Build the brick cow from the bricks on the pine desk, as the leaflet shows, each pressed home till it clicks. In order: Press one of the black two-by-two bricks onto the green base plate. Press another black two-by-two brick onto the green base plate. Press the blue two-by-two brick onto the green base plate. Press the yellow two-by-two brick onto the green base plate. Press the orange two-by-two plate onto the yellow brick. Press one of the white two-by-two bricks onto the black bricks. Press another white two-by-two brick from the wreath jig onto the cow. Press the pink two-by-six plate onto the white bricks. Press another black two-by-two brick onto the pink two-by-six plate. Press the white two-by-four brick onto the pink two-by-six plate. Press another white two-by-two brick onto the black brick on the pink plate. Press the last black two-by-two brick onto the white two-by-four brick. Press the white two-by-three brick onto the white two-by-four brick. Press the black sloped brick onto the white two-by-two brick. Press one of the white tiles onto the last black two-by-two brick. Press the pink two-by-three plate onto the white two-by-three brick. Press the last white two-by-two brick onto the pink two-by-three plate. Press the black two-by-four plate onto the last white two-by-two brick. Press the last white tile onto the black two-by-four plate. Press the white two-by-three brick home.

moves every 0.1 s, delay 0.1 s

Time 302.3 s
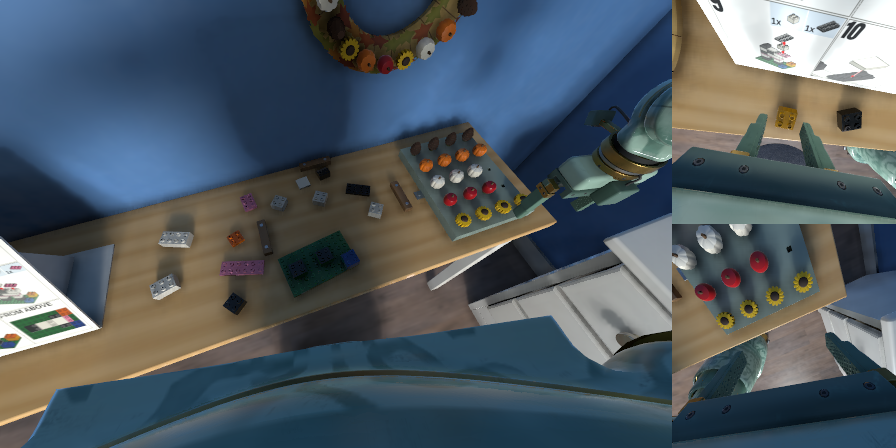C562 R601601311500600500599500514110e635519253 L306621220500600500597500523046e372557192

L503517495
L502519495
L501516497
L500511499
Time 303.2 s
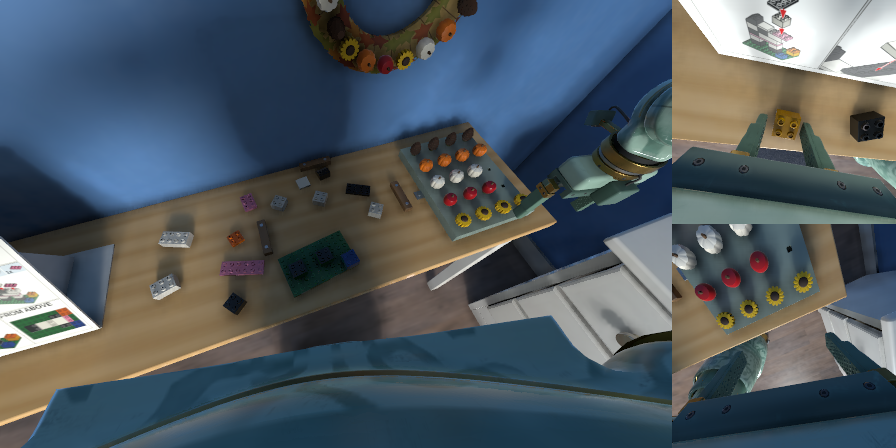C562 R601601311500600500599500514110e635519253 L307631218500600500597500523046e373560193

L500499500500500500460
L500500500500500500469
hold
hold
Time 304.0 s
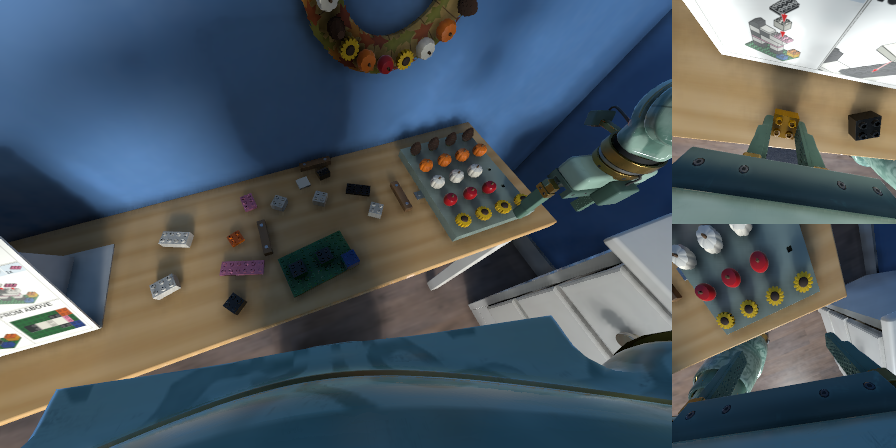C562 R601601311500600500599500514110e635519253 L307628219500600500597500523030e373559191

L520473510e508496481
L533473518500499499500e511494477
L545477526e511493478
L552483530500499499500e509493482
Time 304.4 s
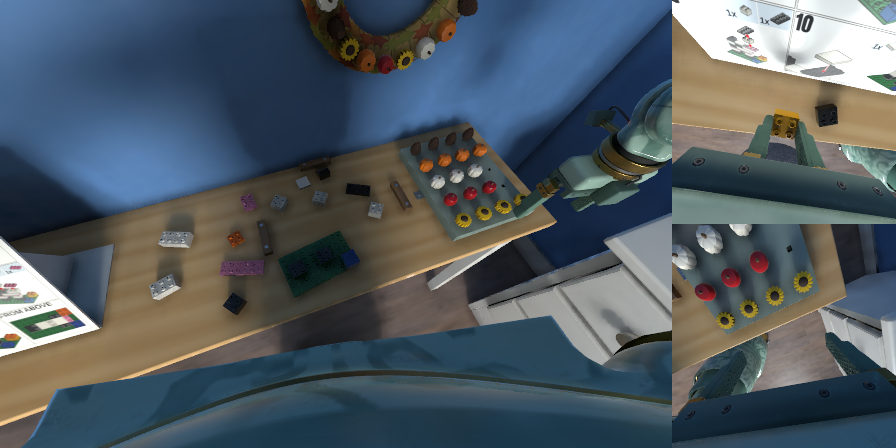C562 R601601311500600500599500514110e635519253 L320617226499600500597501524030e377557182

L555488531500499498500e507493486
L556492532501498498500e504492490
L555493532e500491496
L555494531500499498500e496490501
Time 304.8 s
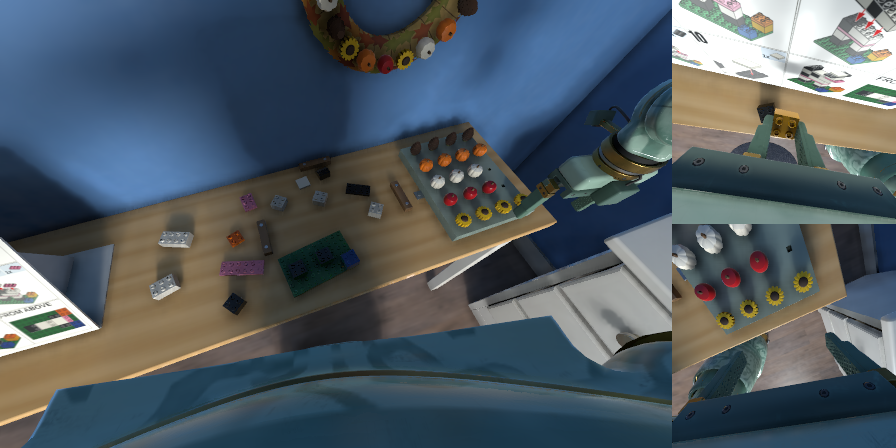C562 R601601311500600500599500514110e635518252 L343612240498600500596501526030e379553177

L556496531500498498500e492491508
L556497532e489491512
L555497532500499499500e485489518
L555497531500499499500e482489526
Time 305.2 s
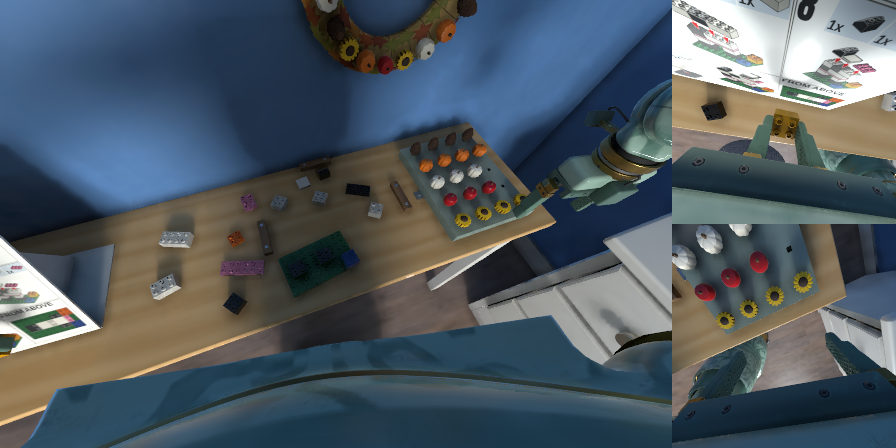C562 R601601311500600500599500514110e635519253 L363611252499600500596501528030e376550180

L556497532500498499500e479488534
L556497531500498499500e477482543
L556498531e477477554
L556498530501499499500e481476563
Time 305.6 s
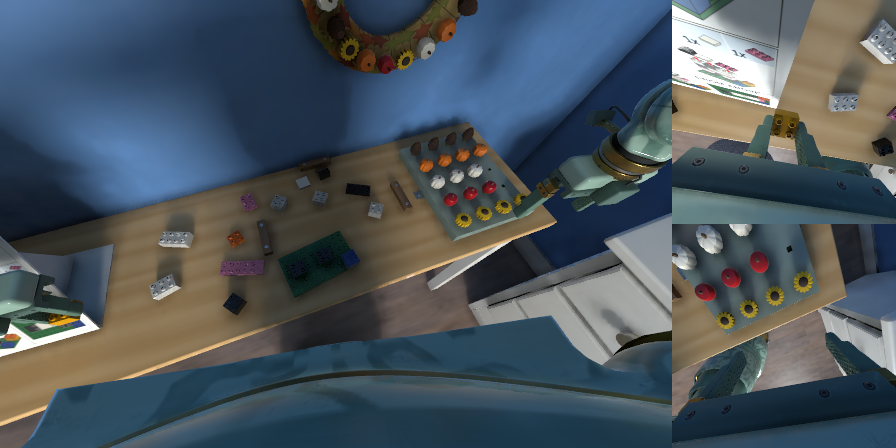C562 R601601311500600500599500514110e635518253 L390609267498600500595502531030e365541201

L556498530500498499500e487479571
L557498530500498498500e495482577
L557499530500498499500
L557499529
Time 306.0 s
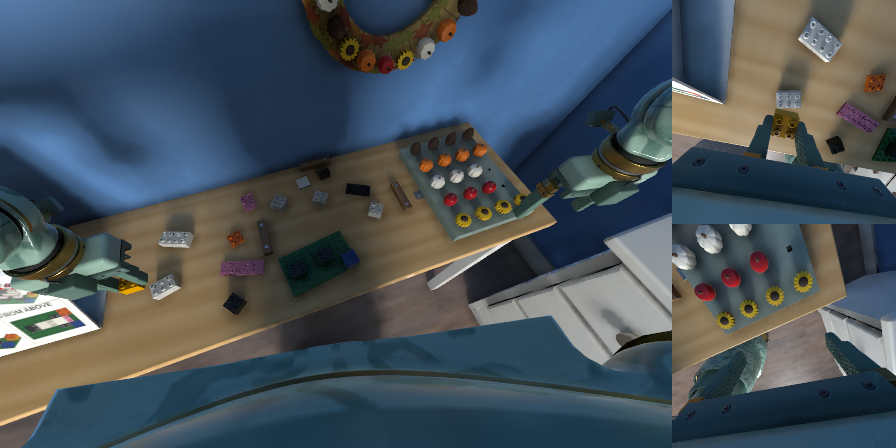C562 R601601311500600500599500514110e635518253 L413609280499600500594501533030e362533235

L557499528501498499500
L558500526
L559501525500498499500
L559502523
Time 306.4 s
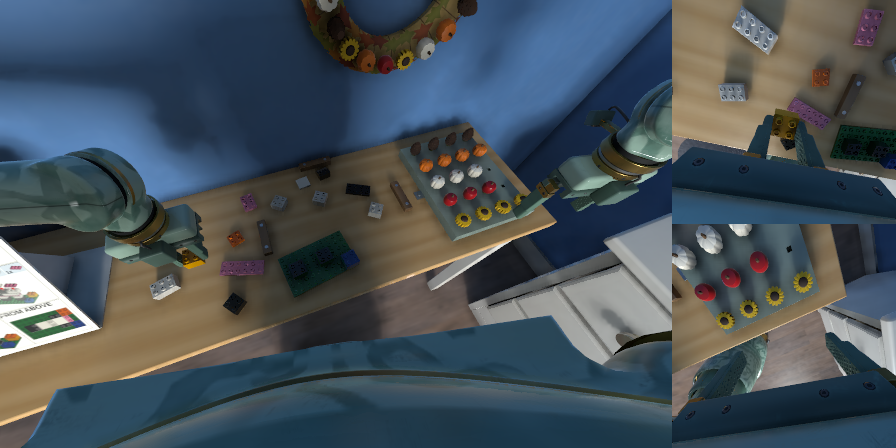C562 R601601311500600500599500514110e635519253 L438609292499600500593501536030e375530267

L560502522501499500500
L561503520
L561504518
L561505517501498499500
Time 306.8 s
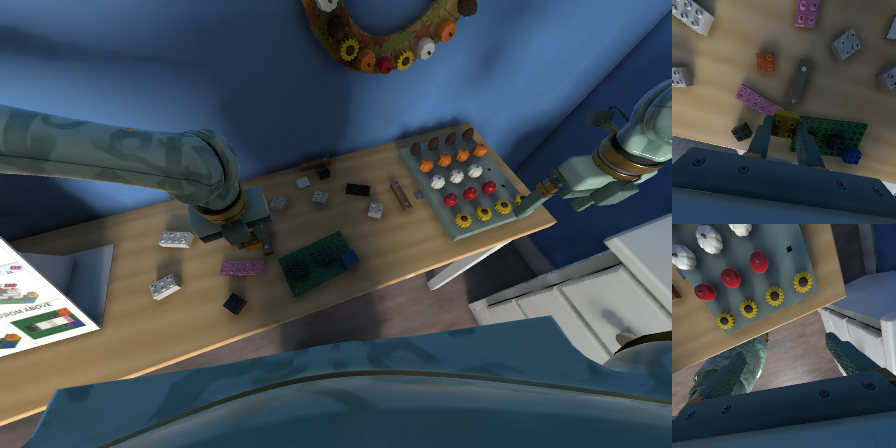C562 R601601311500600500599500514110e635519253 L463611301498600500593502537030e398530289

L560505516501496499500
L557506516501495499500
L552506515500495499500
L543506512501496500500
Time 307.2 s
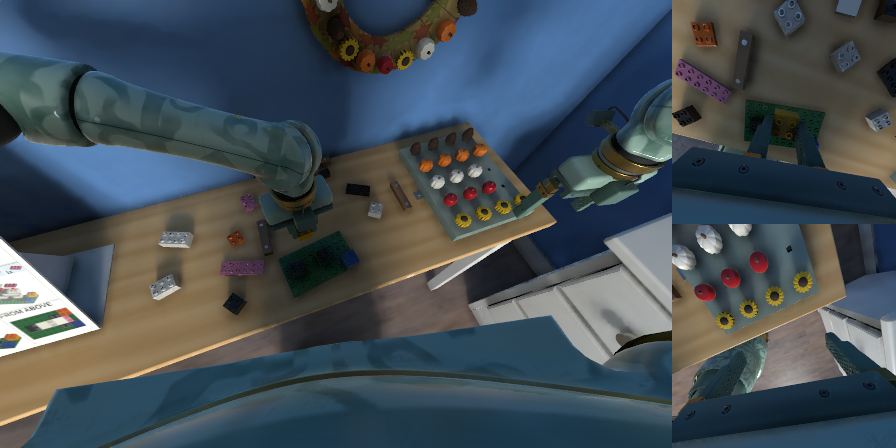C562 R601601311500600500599500514110e635519253 L487613307499600500590501543030e421532299

L533506509501497500500
L524507507501497499500
L518509506
L510510503
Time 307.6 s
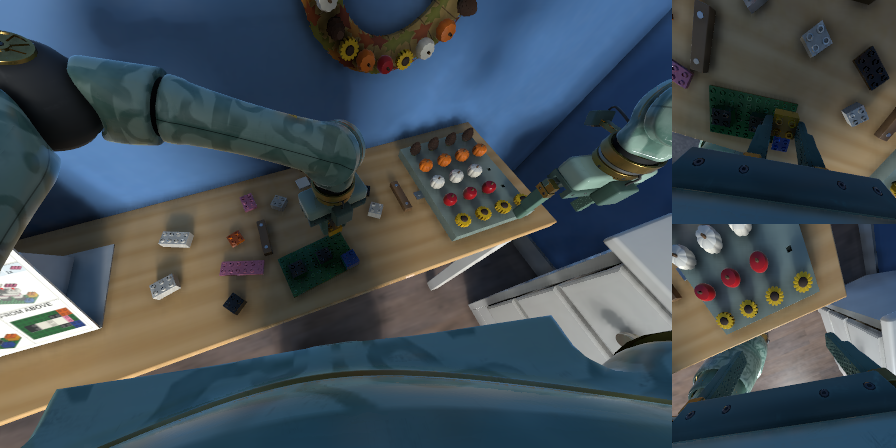C562 R601601311500600500599500514110e635519253 L498616310499600500589501546030e431534301

L504510501
L501508500
L499505500
L499502500
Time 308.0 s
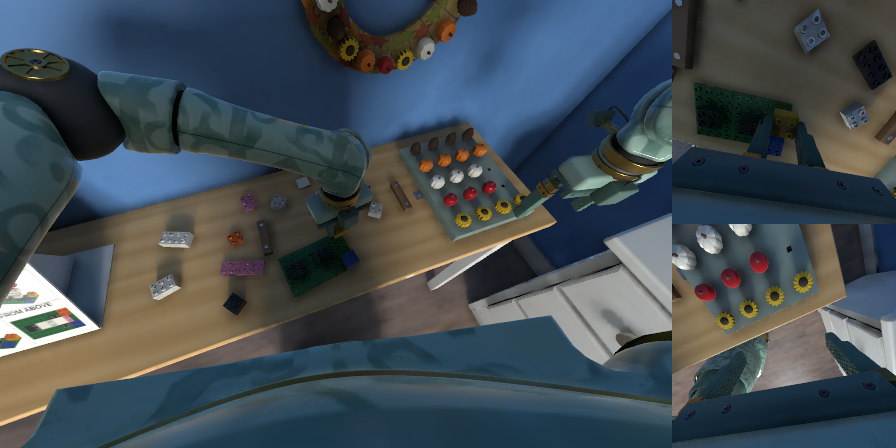C562 R601601311500600500599500514110e635518253 L500620311499600501589501546030e434538301

hold
hold
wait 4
L499506498
L498512497
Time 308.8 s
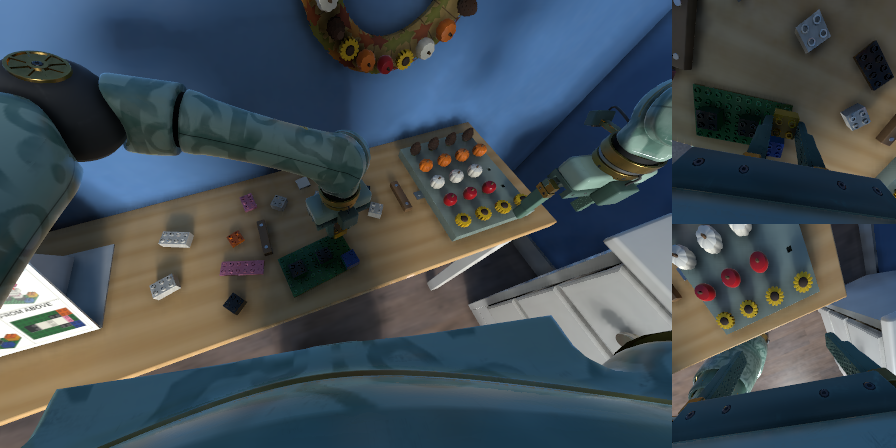C562 R601601311500600500599500514110e635519253 L499622311499600501589501546030e434539301

L499514497
L499513499
L500509500
L500506500
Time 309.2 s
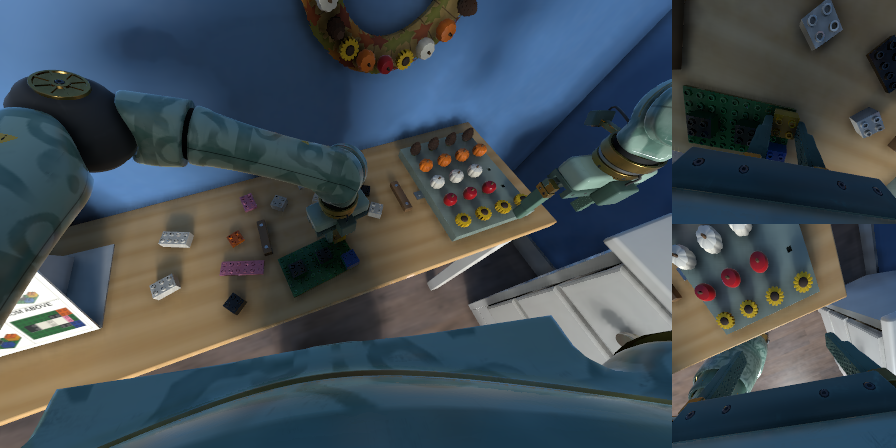C562 R601601311500600500599500514110e635519253 L499627310499600501589501546030e435542300

L500503500
L500502499
hold
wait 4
L500499500499499500500
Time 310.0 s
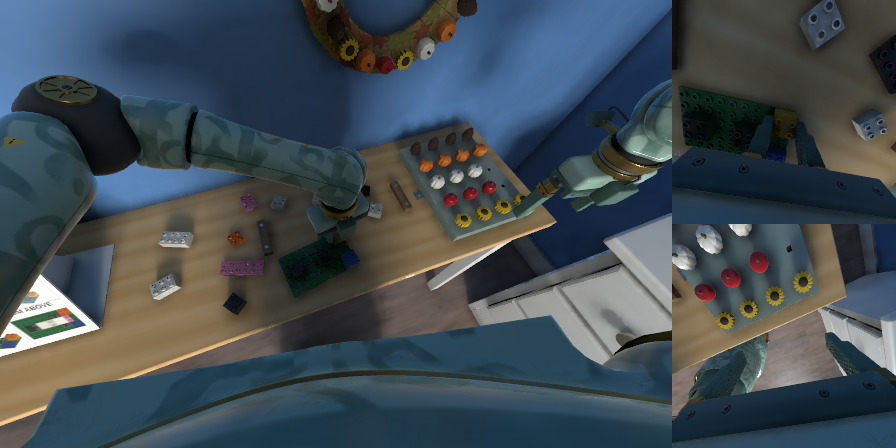C562 R601601311500600500599500514110e635519253 L499628310499600501589501546030e435543300

L500497500
L500497499
hold
L499501499
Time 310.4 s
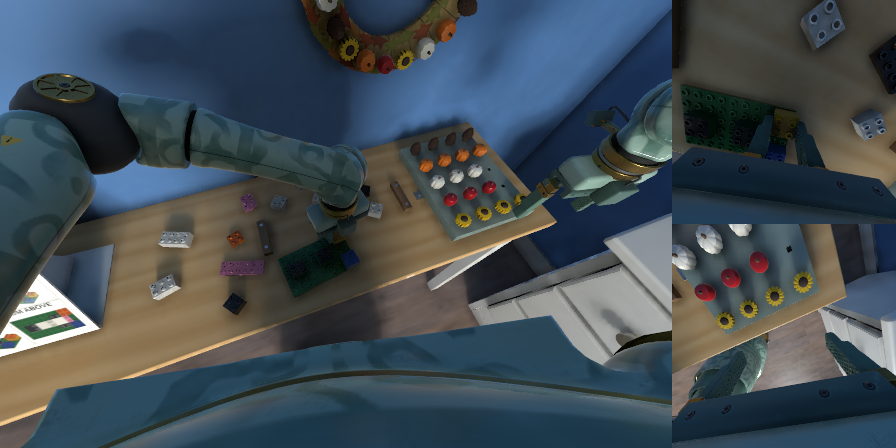C562 R601601311500600500599500514110e635518253 L499627310499600500588501547030e435542300

L499502500
L500502500
L500502499
hold
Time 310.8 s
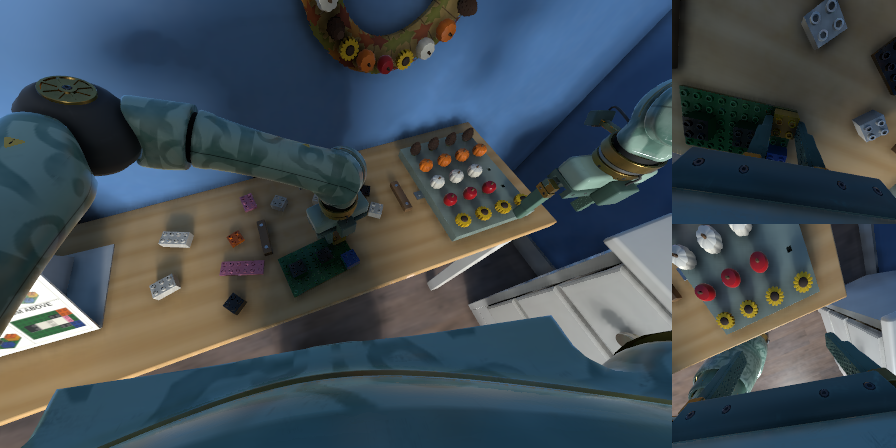C562 R601601311500600500599500514110e635518253 L499628310499600500588501547030e435543300

hold
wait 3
L500505500
L500508500
L500510500
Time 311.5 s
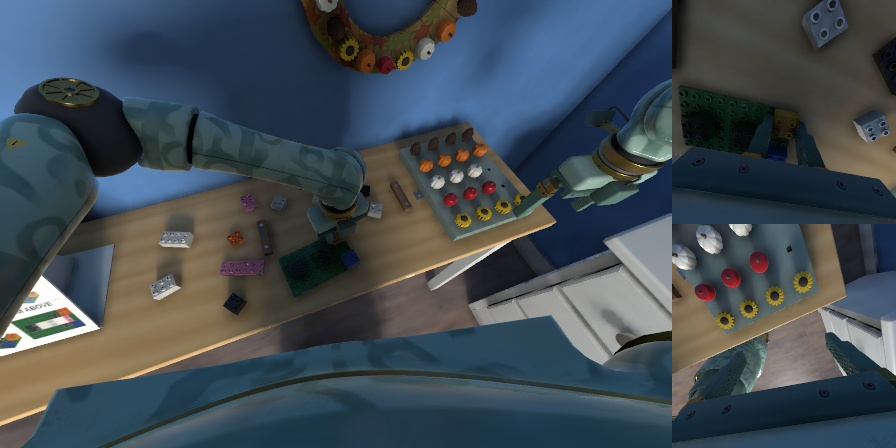C562 R601601311500600500599500514110e635519253 L499629310499600500588501547030e435544301

L500510500
L500511500
L500510499
L500506499
L500503499
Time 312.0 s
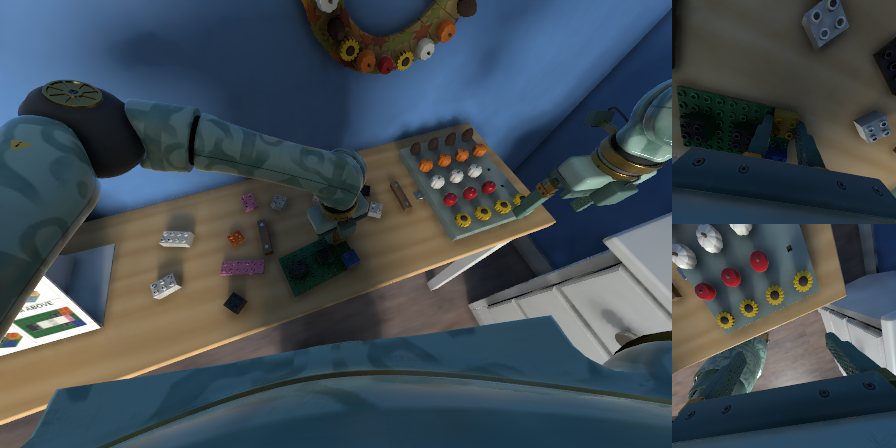C562 R601601311500600500599500514110e635519253 L499629311499600500588501547030e435544301

L500502499
hold
hold
L500502500499500499511
hold
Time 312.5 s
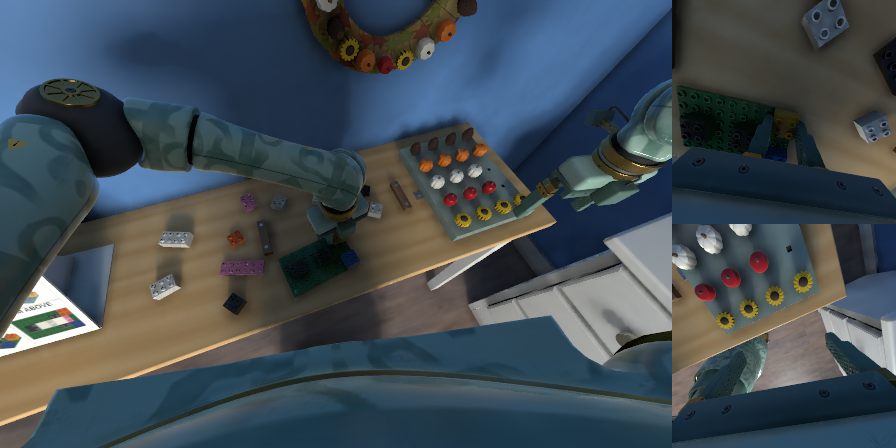C562 R601601311500600500599500514110e635518253 L499629310499600500588501547030e435544300

hold
L500502499500500500500
hold
hold
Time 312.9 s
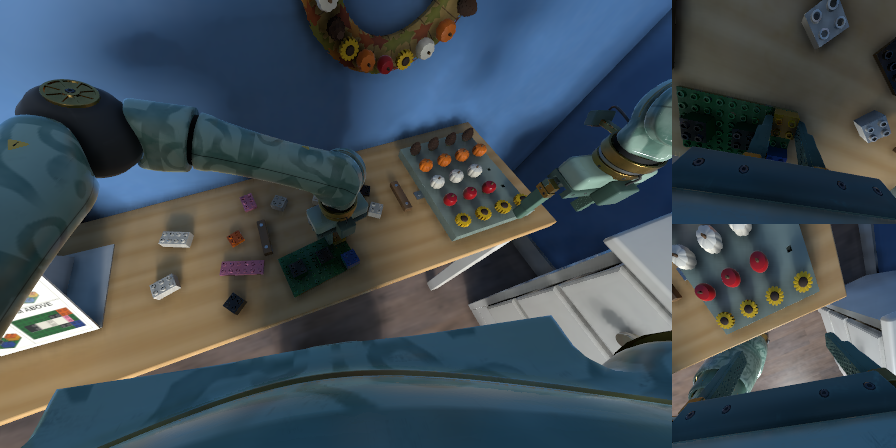C562 R601601311500600500599500514110e635518253 L499629310499600500588501547042e435544300

hold
hold
L500496500
L500491500
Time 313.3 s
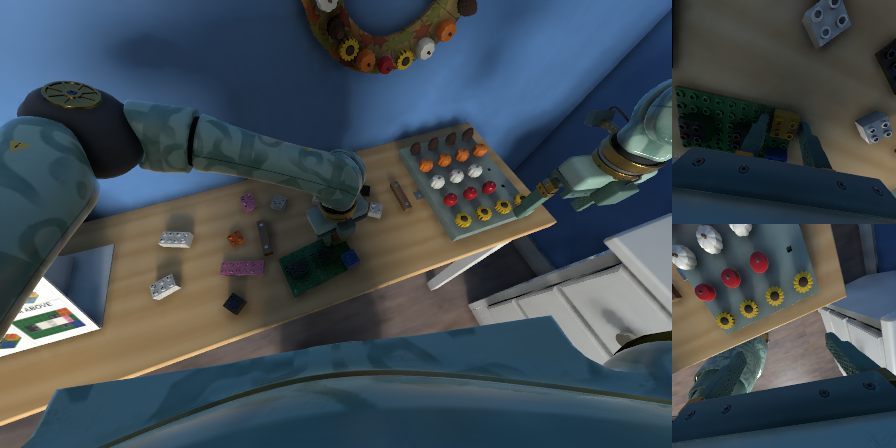C562 R601601311500600500599500514110e635518253 L499629310499600500588501547041e435544300

L497484499500500500505
L492478499500499500500
L481477500500498500500
L468480501500498500500
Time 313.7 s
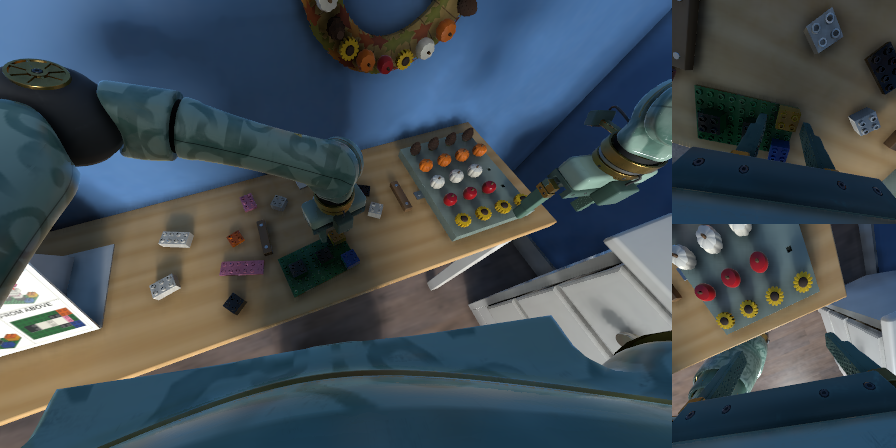C562 R601601311500600500599500514110e635518253 L495621310499600500588501548046e430537300

L455485501500497500500
L446489501500495500500
L442493500499494500500
L440496500499494500500
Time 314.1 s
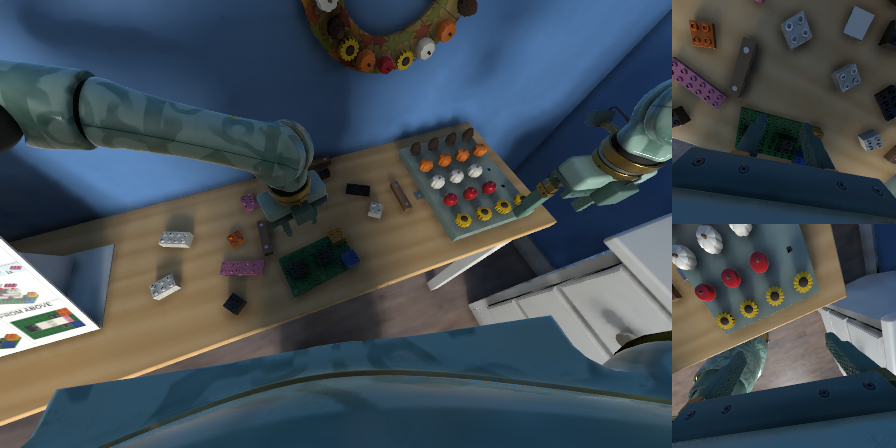C562 R601601311500600500599500514110e635518253 L473615310500600500584500554046e409532295

L441498501500495500500
L443500501500495500500
L449502500500496501500
L457504500500497501500
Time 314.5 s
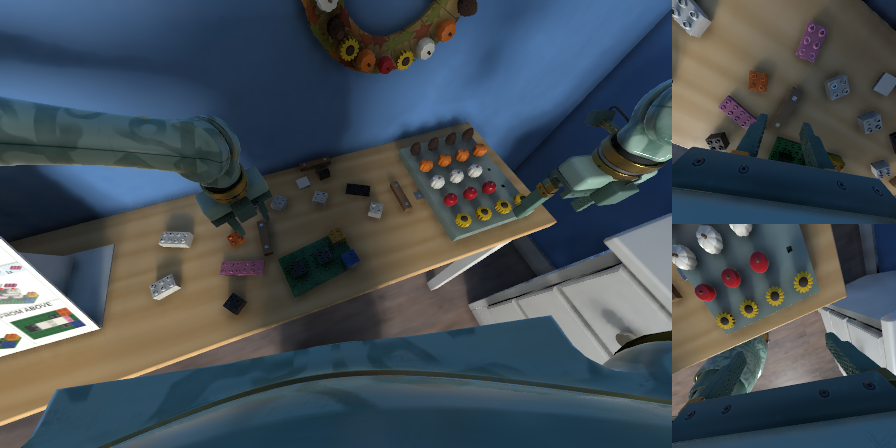C562 R601601311500600500599500514110e635518253 L449615310501600500580499560046e389531283

L469507501500498501500
L479510501500498500500
L488511500
L495509500
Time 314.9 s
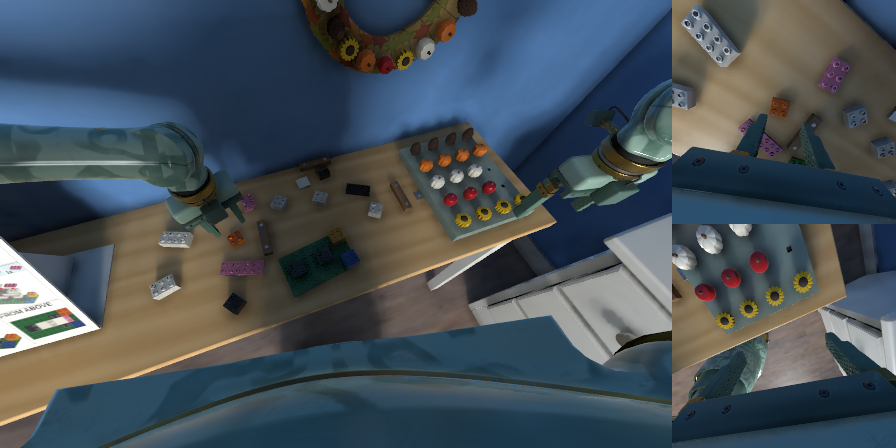C562 R601601311500600500599500514110e635518253 L439619311501600500579499562046e383534277

L499506499
hold
L500500500
hold
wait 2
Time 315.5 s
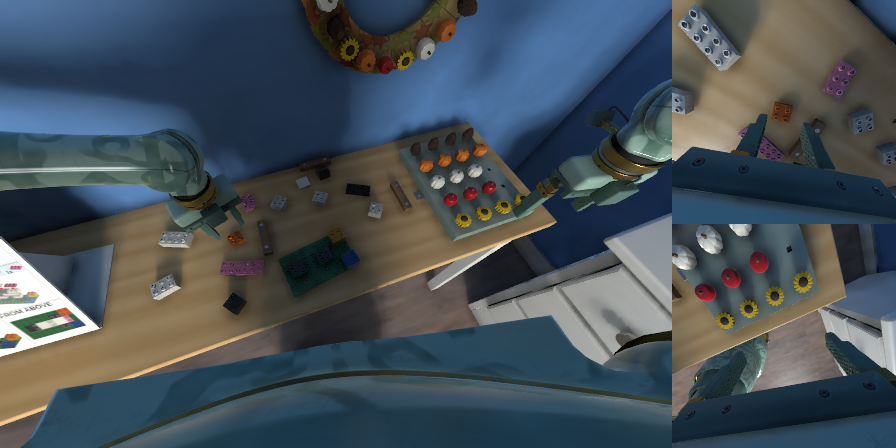C562 R601601311500600500599500514110e635518253 L439621311500600500579500562046e383535277

L500507499
L499514498
L499520497500501500500
L499522497
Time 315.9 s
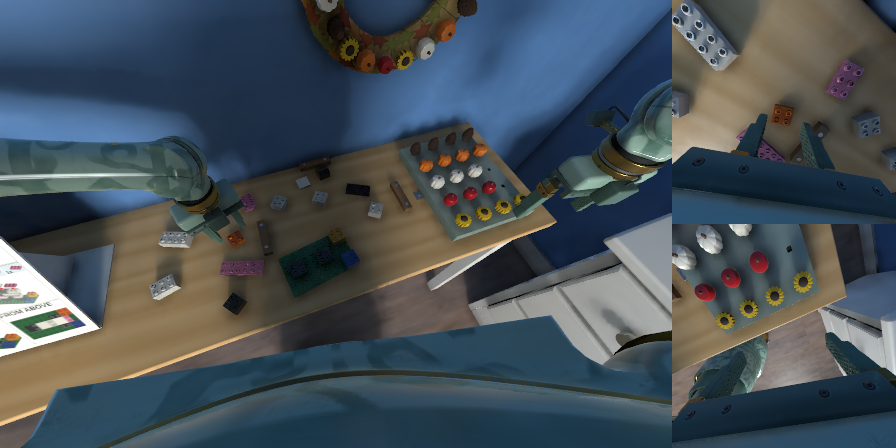C562 R601601311500600500599500514110e635519253 L439626310500600500579500561046e384538277

L499519497
L499513499
L500506500
hold
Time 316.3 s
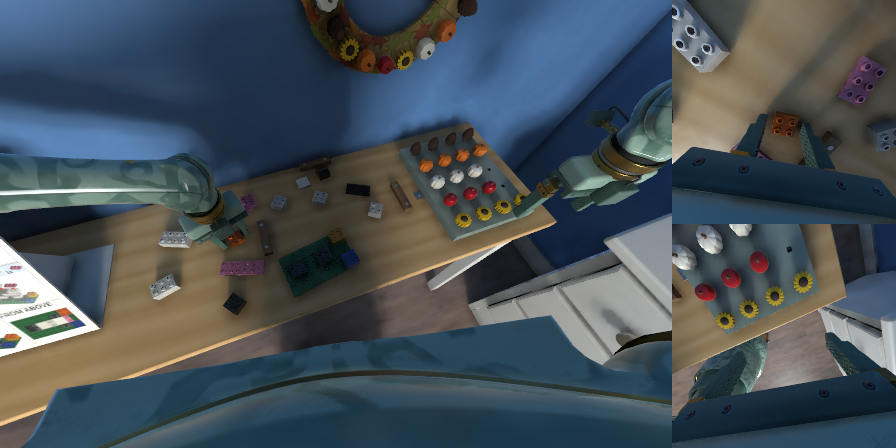C562 R601601311500600500599500514110e635518253 L438632309500600500579500561046e384541277

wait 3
L500500500500500500460
L500500499500500500460
L500499499500500500461
hold
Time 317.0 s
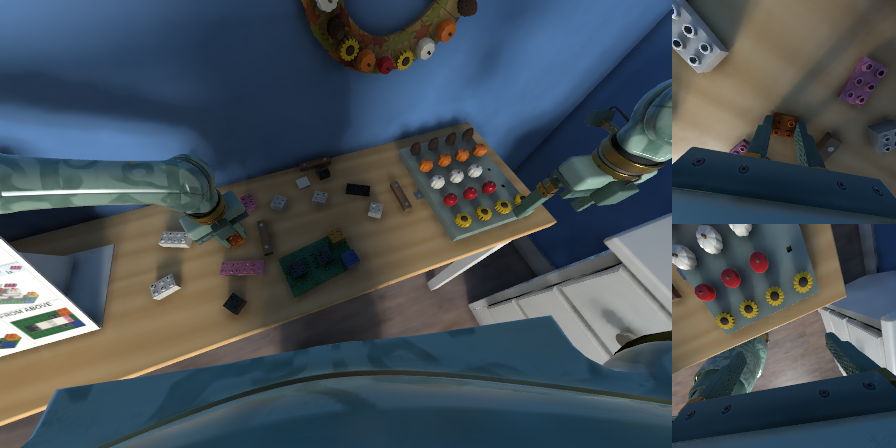C562 R601601311500600500599500514110e635518253 L438632309500600500579500561031e384542277

hold
L500500500
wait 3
L500493499
L501485499
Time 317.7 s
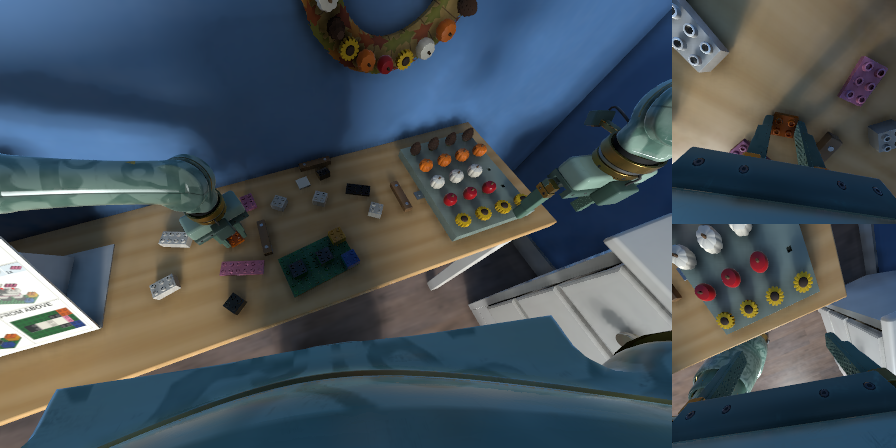C562 R601601311500600500599500514110e635518252 L438631309500600500579500561031e384541277

L506475500500501500500
L514469500500502500500
L526471499499502500500
L537477499499503500500
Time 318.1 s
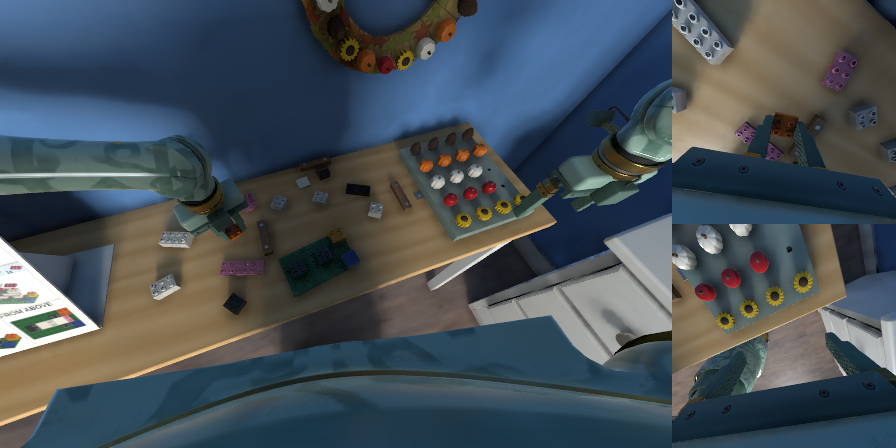C562 R601601311500600500599500514110e635519253 L445620310500600500580499560031e386534280

L549484500500504500500
L558489500500505500500
L562495499500505500500
L562498500500505499500
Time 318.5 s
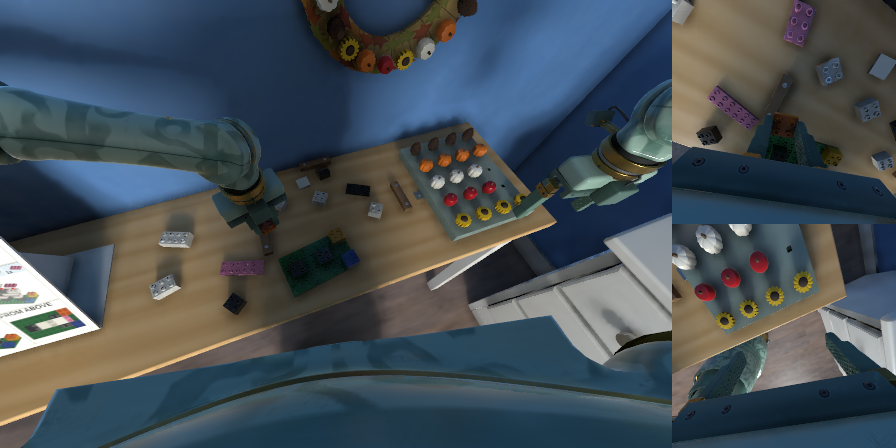C562 R601601311500600500599500514110e635519253 L468615310500600500584500554031e404531293

L558501500500505499500
L553503500500504499500
L544504500501503499500
L534505500501502499500
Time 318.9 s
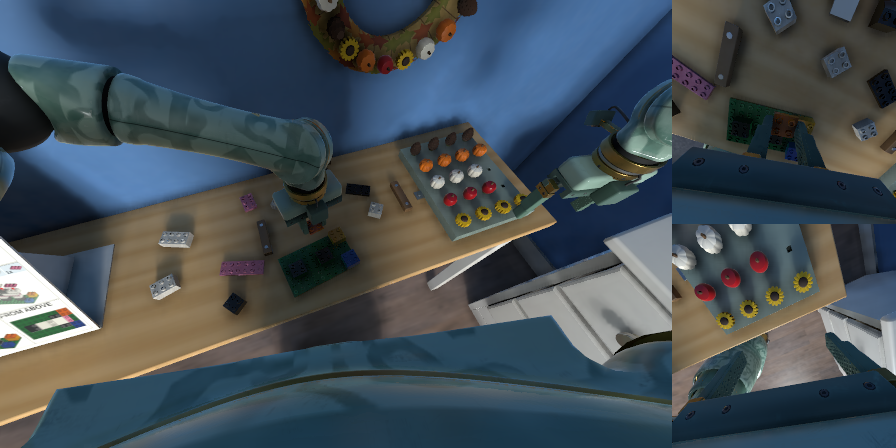C562 R601601311500600500599500514110e635519253 L491616310500600500587500549031e425533300

L524508500500502499500
L517510500
L509511500
L503511500
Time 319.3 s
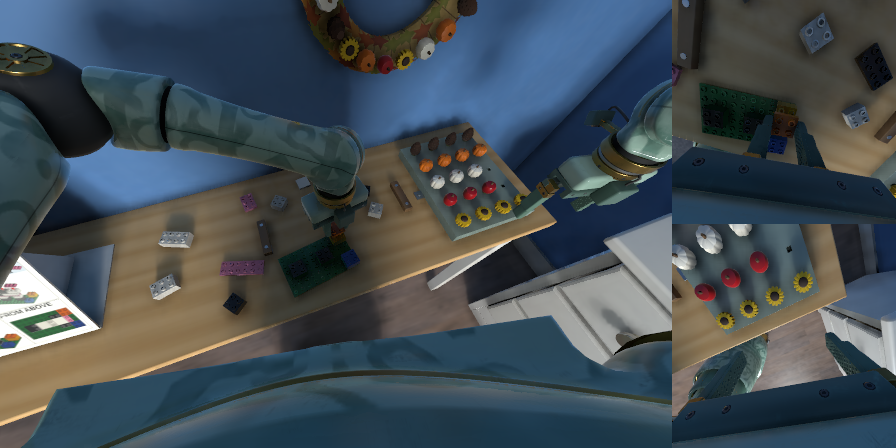C562 R601601311500600500599500514110e635519253 L499620310501600499588500547031e433537301

L500508500
L500505500
hold
hold
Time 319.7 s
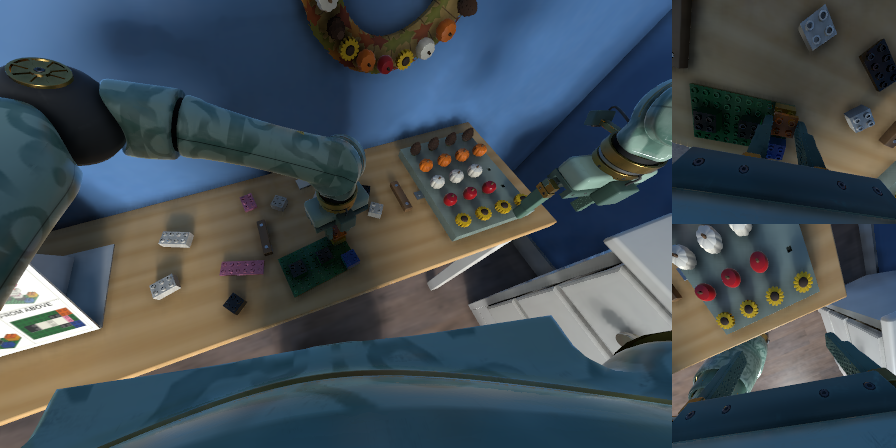C562 R601601311500600500599500514110e635518253 L499623310501600500588500547031e433539301

hold
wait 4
L499502500
L499505500
L499505500
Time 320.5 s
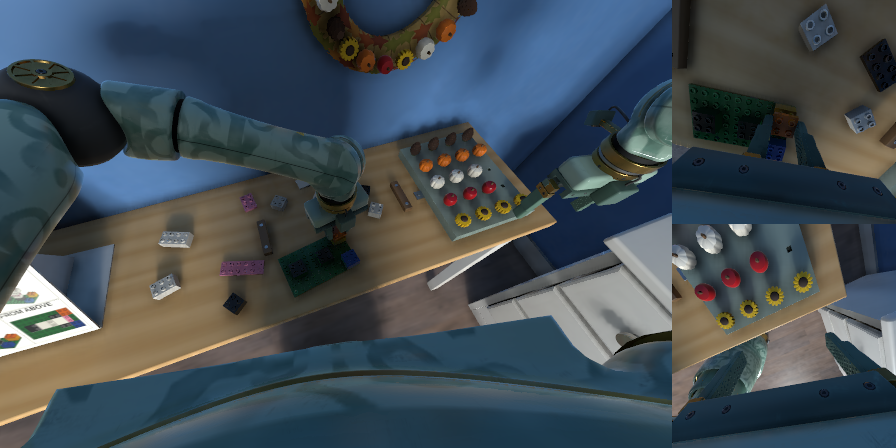C562 R601601311500600500599500514110e635518253 L499624310501600500588500547031e433540301

L500504500
L500503500
L500502499
hold
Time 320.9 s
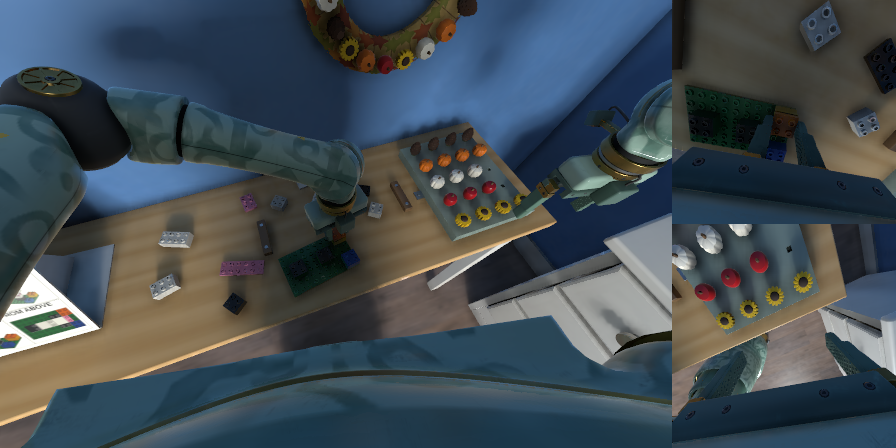C562 R601601311500600500599500514110e635519253 L499625311501600500588499547031e433541300

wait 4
L500505500
L500508500500501500500
L500510500
L500510500
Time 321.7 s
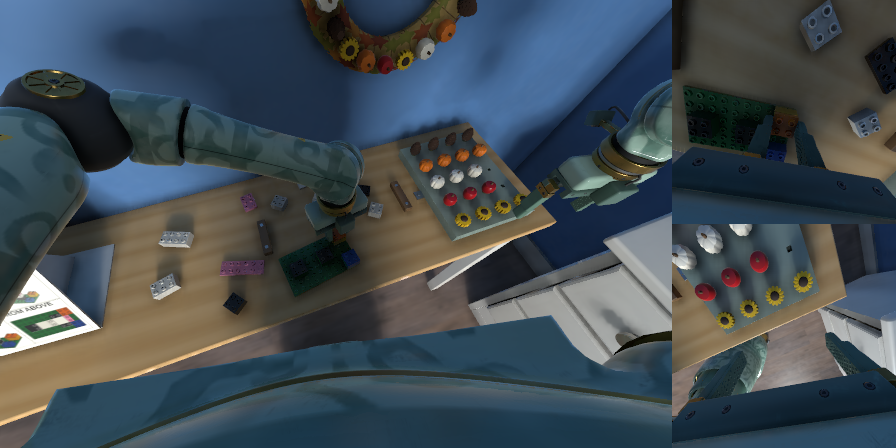C562 R601601311500600500599500514110e635519253 L499626311501600500588499547031e434542301

L500511500500500500500
L500510500
L499507499
L499503499
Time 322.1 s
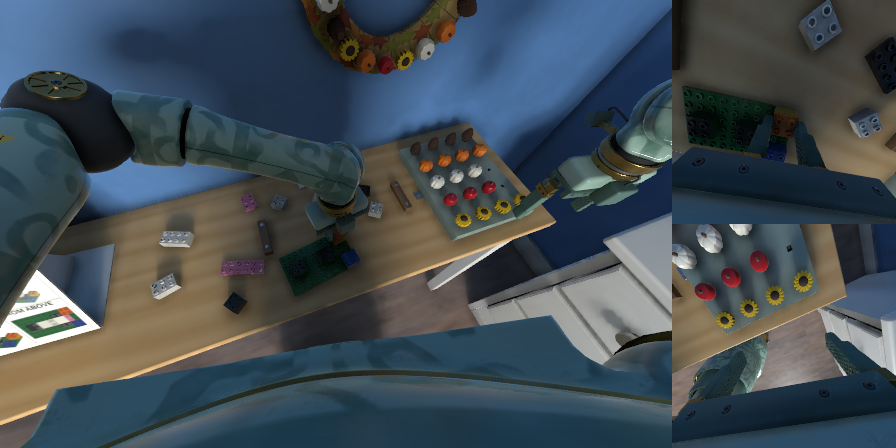C562 R601601311500600500599500514110e635519253 L499626311501600500589499547031e434542301

L500502499
hold
hold
hold
L500502500500500500510
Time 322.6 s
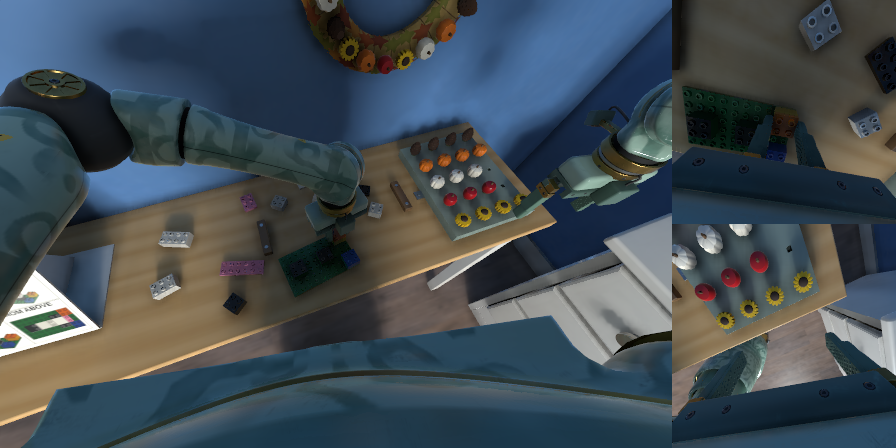C562 R601601311500600500599500514110e635518253 L499626311501600500588499547031e434542300

hold
hold
hold
L499498499500500500506
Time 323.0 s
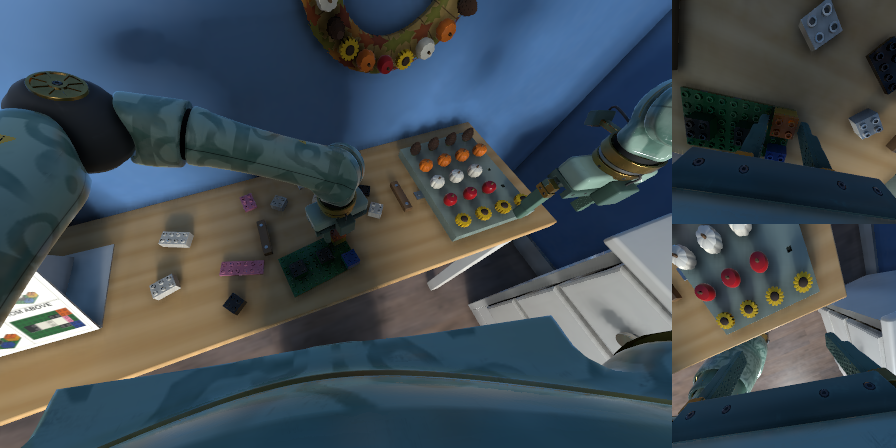C562 R601601311500600500599500514110e635518253 L499627311501600500588499547041e434542300

L499493499
L498487499
L491479498500499500500
L480472497500497500500
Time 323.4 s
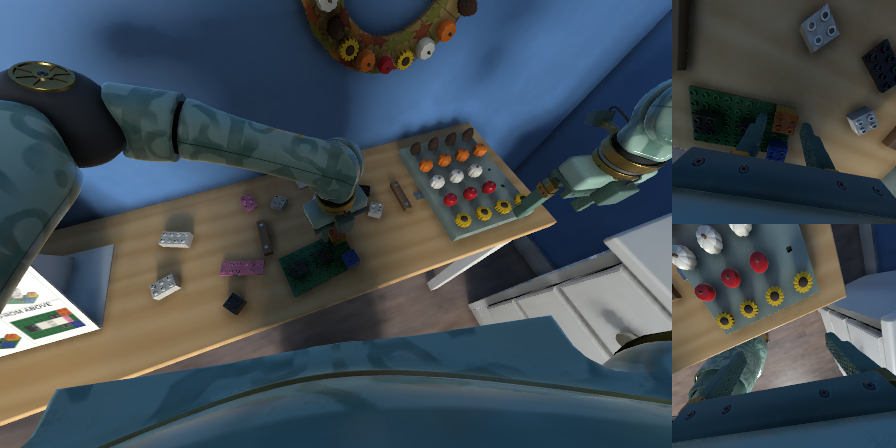C562 R601601311500600500599500514110e635518252 L498623310501600500588499547047e433540300

L465469495500495500500
L454469493499494500500
L447471492499493500500
L444473492500492501500e445479477
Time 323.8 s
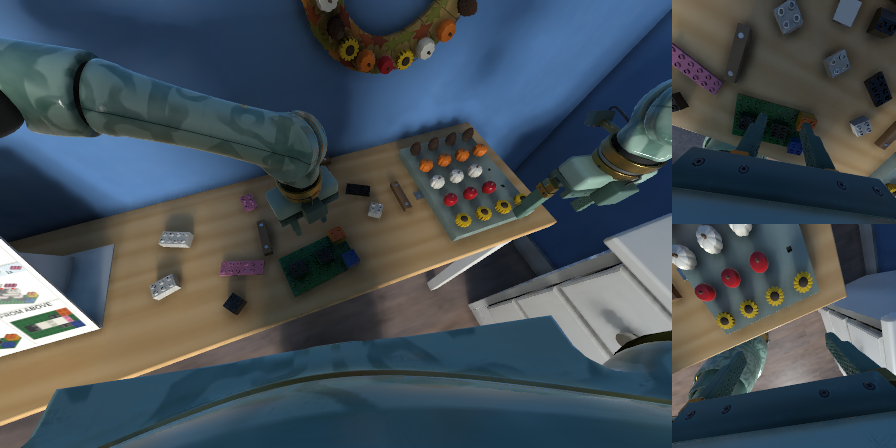C562 R601601311500600500599500514110e635518252 L479608308501600501584499554047e413526296

L443474492500491501500
L444475492499491500500
L443475492499491501500
L443475491499490501500
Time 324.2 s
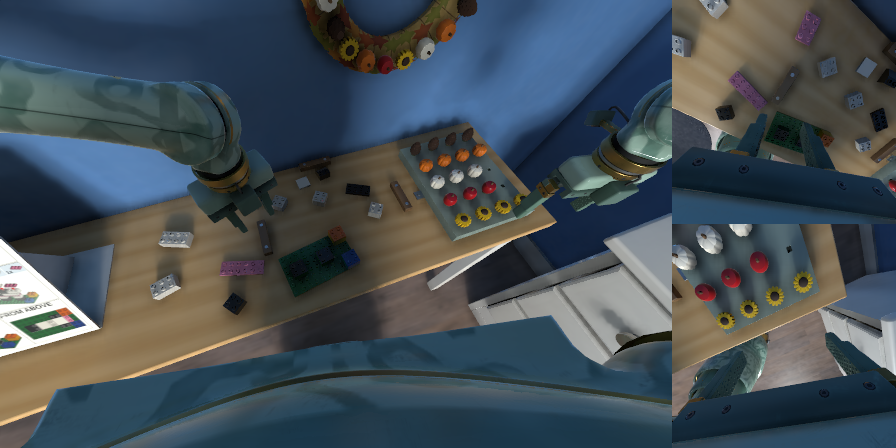C562 R601601311500600500599500514110e635518253 L455597304501600501576498565047e390519281

L443475491499490501500
L443475492499490501500
L443475492499490501500
L443475491499489501500
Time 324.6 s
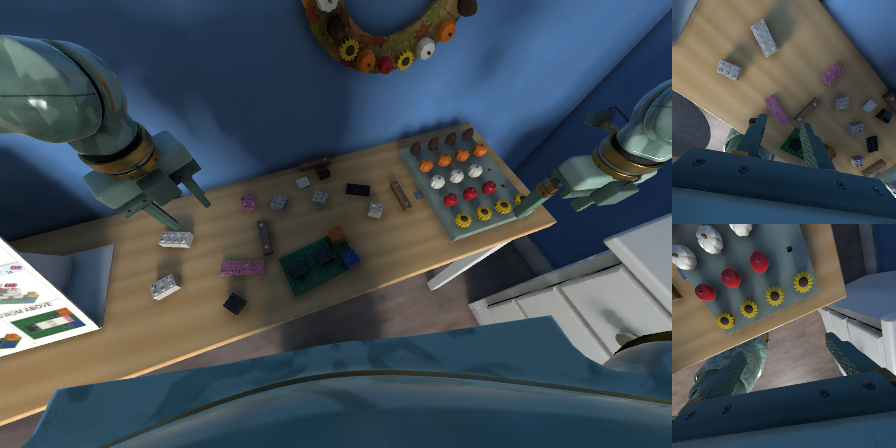C562 R601601311500600500599500514110e635519253 L431586301501600501565499576047e373516260

L443475492500489501500
L443475492500489501500
L443475492499489501500
L443475492499489501500
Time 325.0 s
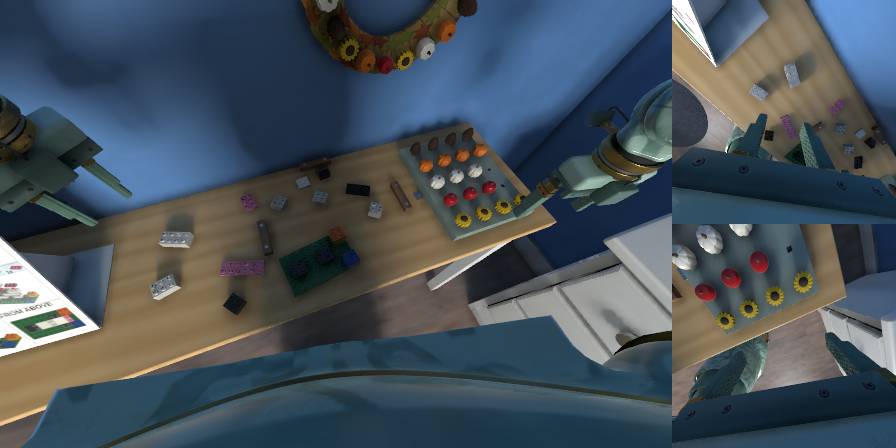C562 R601601311500600500599500514110e635519253 L410577298501600501554499584047e366518243

L442475492499489501500
L442475491500489501500
L443475491500490501500
L443475492499490501500
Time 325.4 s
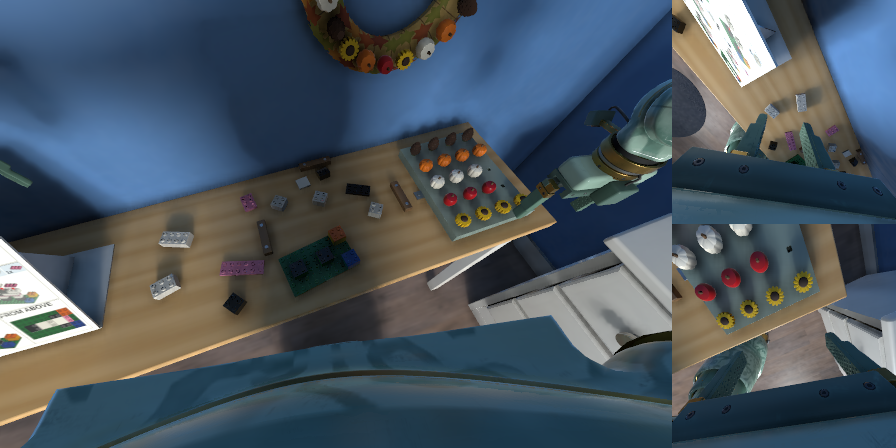C562 R601601311500600500599500514110e635519253 L383565294501600501538499592047e362526226

L443475492499490501500
L443475492499490501500
L442474492500490501500
L442475492500491501500
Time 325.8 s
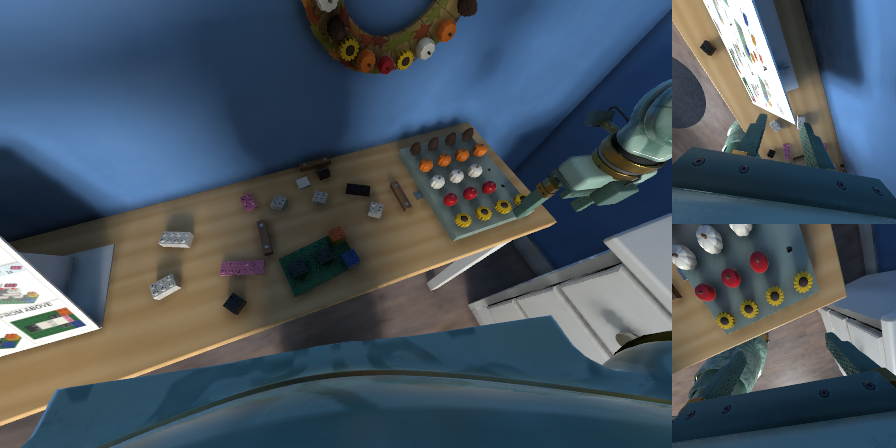C562 R601601311500600500599500514110e635519253 L358554290501600501525499597047e362526224

L443478492500492501500
L445482492500493501500
L451490492499494501500
L459498494499495501500
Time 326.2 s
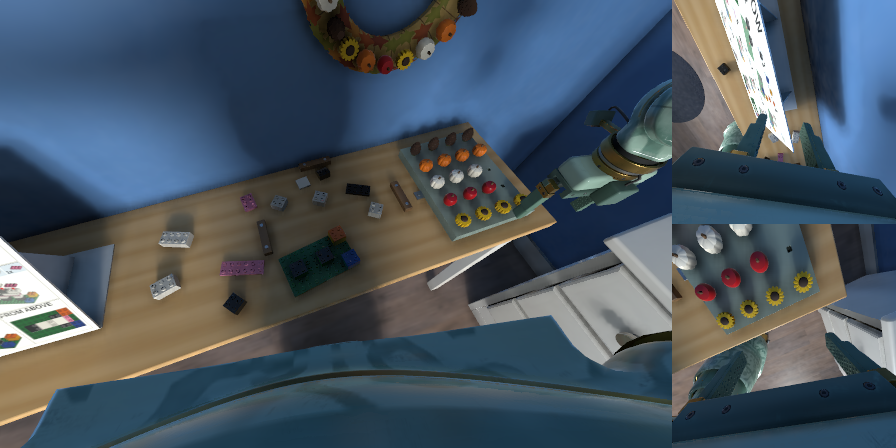C562 R601601311500600500599500514110e635519253 L336547287501600500514499599047e363522227

L469510496500496502500
L478518497500497502500
L487518498500498501500
L495513499
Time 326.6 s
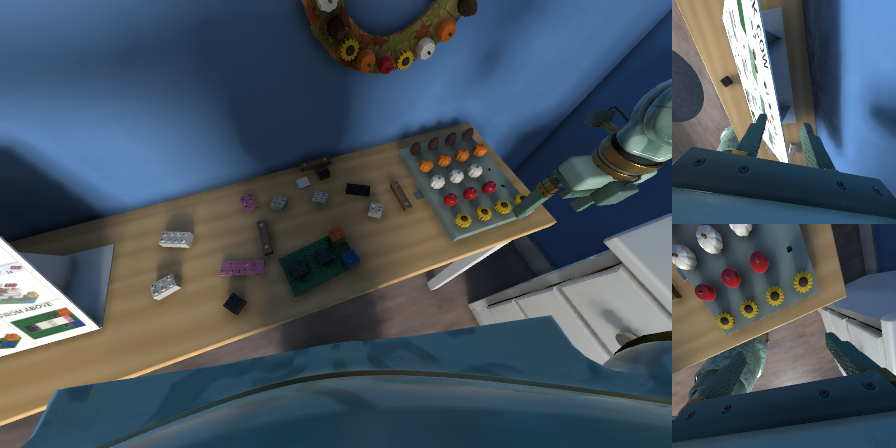C562 R601601311500600500599500514110e635519253 L326553286500600500510500600047e363523229

L499506499
hold
L500500500500499500500
hold
